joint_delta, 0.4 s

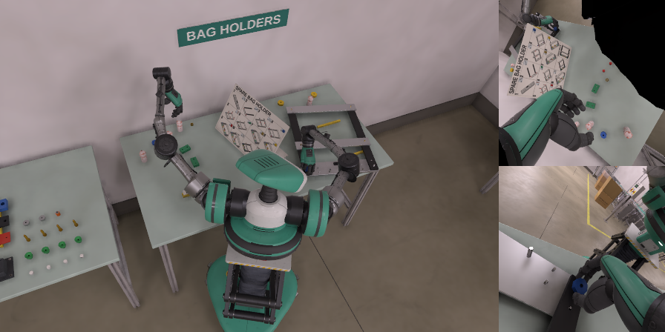R joints 105 31 -110 72 115 -108 -154, 496 -211 44, 0 0 -100, -98 -22 -1, 24, tips 14 28 124, 24 67 125, 6 68 125, -10 40 63, -21 39 57. L joints 146 55 -116 50 112 -115 -90, 478 516 356, -4 46 -89, -7 89 46, 44, tips 15 -17 125, 21 -76 125, 4 -76 125, -12 -77 122, -27 -79 109. Torso joints 197. Base. Camera -754 53 1652, 60 3 -80, 12 -99 6

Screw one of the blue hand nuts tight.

R488559521492602575729485t504528489i498484496m500486494r500501496l500501497 L501500500500500499500500 B500500500
